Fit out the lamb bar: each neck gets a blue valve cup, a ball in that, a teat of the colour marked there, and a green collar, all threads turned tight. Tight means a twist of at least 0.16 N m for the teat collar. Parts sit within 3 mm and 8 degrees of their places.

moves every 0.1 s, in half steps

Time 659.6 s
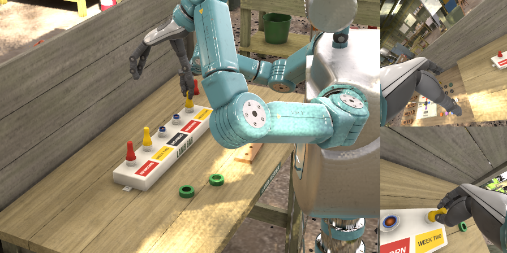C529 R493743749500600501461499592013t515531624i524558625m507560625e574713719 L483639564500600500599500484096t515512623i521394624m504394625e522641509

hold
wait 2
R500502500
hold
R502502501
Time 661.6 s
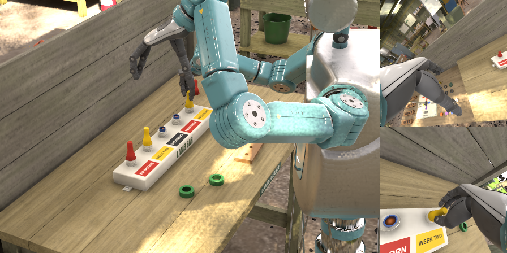C529 R493744749499600500461500592026t515526624i524568625m507567625e574713719 L483639564500600500599500484096t515512623i521394624m504394625e522641509

R500490500e499492508
R500480500
R499466502
R500456500
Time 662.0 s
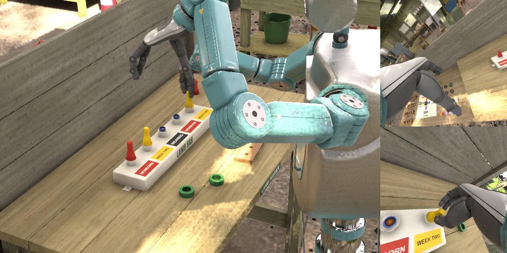C529 R493739749499600500461500592027t515526624i524568625m507568625e574712720 L483639564500600500599500484096t515512623i521394624m504394625e522641509

R500460500
R500474500
hold
R500496500
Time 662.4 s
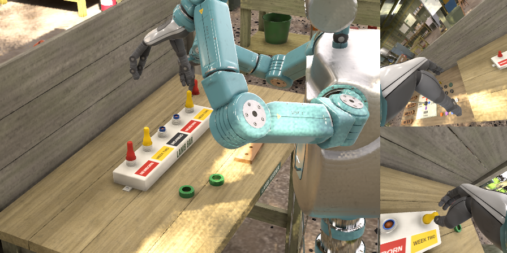C529 R493733749499600500461500592027t515526624i524568625m507568625e572710721 L483639564500600500599500484096t515512623i521394624m504394625e522641509

hold
hold
B499499501
B496493509
B491483523
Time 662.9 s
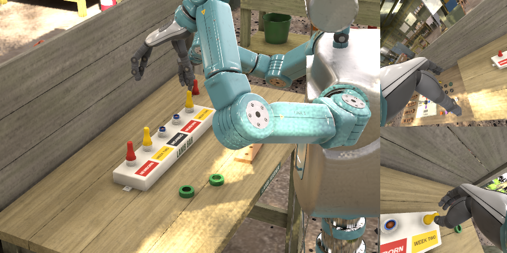C529 R492733748500600500459500591027t515526624i524568625m507568625e572710722 L485639563500600501599500486096t515512623i521394624m504394625e524641510

B485471539
B480460552
B477453561
B475449566
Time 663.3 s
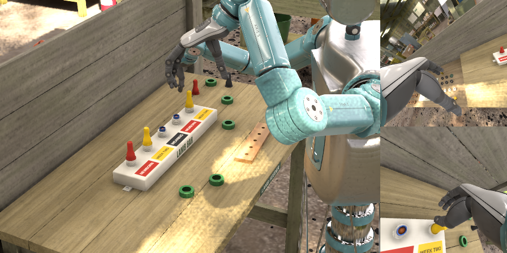C529 R482733744500600500445500583027t515526624i524568625m507568625e565710731 L506639560500600500600500503096t515512623i521394624m504394625e550641513

B475449567
B477452564
B480459556
B483468544
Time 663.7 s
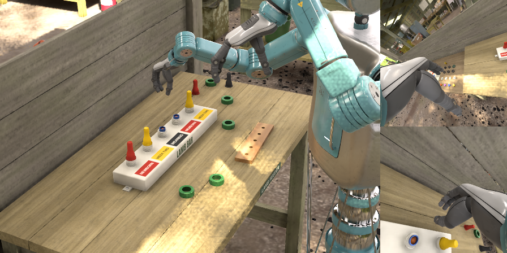C529 R471733738500600500430500572027t515526624i524568625m507568625e555710740 L529639562499600500598500521096t515512623i521394624m504394625e582641524

B488478529
B495490513
hold
hold
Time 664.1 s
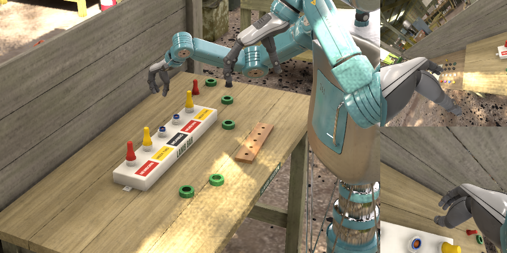C529 R468733736500600500427500569027t515526624i524568625m507568625e552710743 L533639562500600500597500525096t515512623i521394624m504394625e591641528

hold
hold
hold
hold
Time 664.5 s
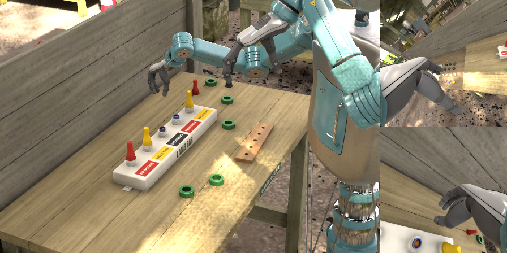C529 R468733736499600500428500569027t515526624i524568625m507568625e552710742 L533639562500600500597500525096t515512623i521394624m504394625e590641528

hold
hold
R506492507t500498500i500502500m500502500
R513484516500502500500t500497500
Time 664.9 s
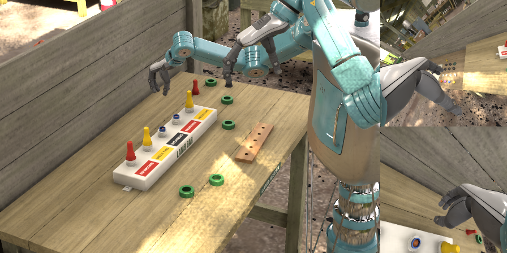C529 R469733737499600500428500569028t515526624i524568625m507568625e552710743 L533639562500600500597500525096t515512623i521394624m504394625e591641528

R527486540500508500500i500502500
R543494562500516500500
R555506576500528500500
R559512582500534500500
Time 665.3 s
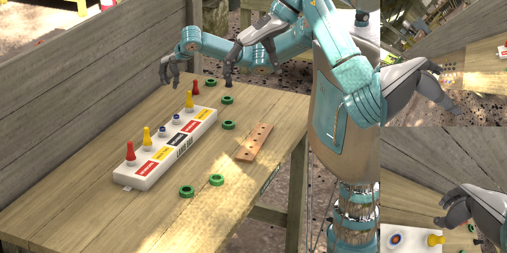C529 R479732750499600500439500579032t515523624i524570625m507570625e559710750 L533639562500600500597500525096t515512623i521394624m504394625e591641528

R560516584501538498500
R560516584501538498500
R560516584500538500500
R561518582500538500500
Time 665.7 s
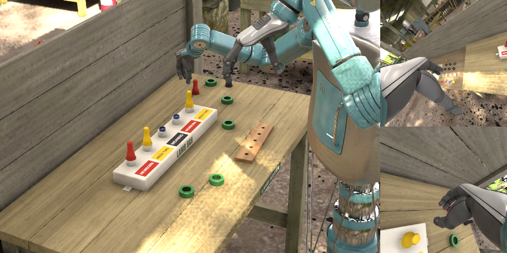C529 R492735769499600499464500593032t515523624i524570625m507570625e569712756 L533639562500600500597500525096t515512623i521394624m504394625e591641528

R559518582501538498500
R559516582501538498500e535498519
R560516584501538498500
R560516584501538498500
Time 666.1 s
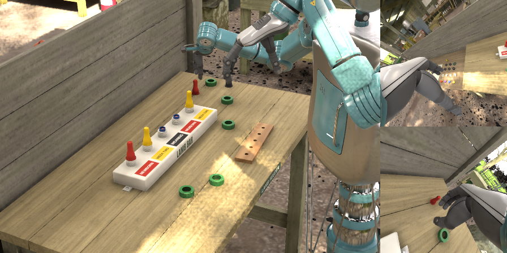C529 R504738784500600500488500599032t515523624i524570625m507570625e577712760 L533639562500600500597500525096t515512623i521394624m504394625e591641528

R559516582501538498500
R559518582502538501500
R561518582502538501500
R560516584501538498500
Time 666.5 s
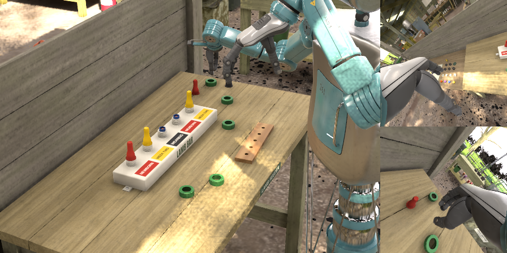C529 R518742804499600500520501598032t515523624i524570625m507570625e582712761 L533639562500600500597500525096t515512623i521394624m504394625e591641528

R558516583501538498500
R559520582501536498500e509486515
R555524576502528501500
R548528566502520501500
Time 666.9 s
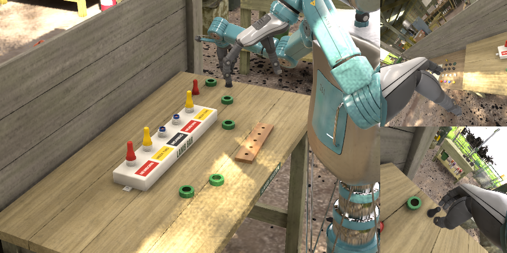C529 R530747821499600500542501591032t515523624i524570625m507570625e584710764 L533639562500600500597500525096t515512623i521394624m504394625e591641528

R533528545503512499500
R517524522
R505514509500502500500
hold
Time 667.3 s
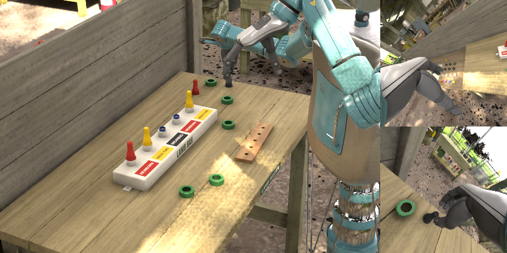C529 R534751826500600500546500589032t515523624i524570625m507570625e584710764 L533639562500600500597500525096t515512623i521394624m504394625e591641528

hold
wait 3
R499498497
hold
hold
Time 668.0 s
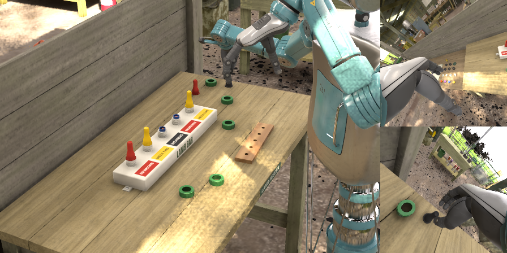C529 R534751825500600500546500589032t515523624i524570625m507570625e584710764 L533639562500600500597500525096t515512623i521394624m504394625e591641528

hold
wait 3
R499512502t500505500i500494500m500495500
R499524502t500511500i500489500m500490500
R500534500t500501500i500499500m499500500
